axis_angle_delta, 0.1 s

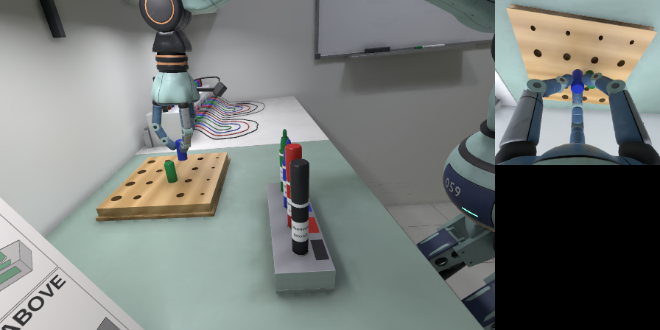R 652 -16 100, 10 0 -99, 41 91 4, 15, tips 0 -16 146, 14 8 146, -13 8 146. Base. Camera 475 514 277, 6 -91 -41, -100 -3 -9

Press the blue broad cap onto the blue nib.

position: -3.7 2.9 2.0; rotation: -0.25 0.68 0.69 1.0; gripper: 0.1; thumb: 0.0 0.8 -0.4; index: -1.2 -0.6 -0.6; middle: 1.0 -0.6 -0.5
base: 0.0 0.0 0.0
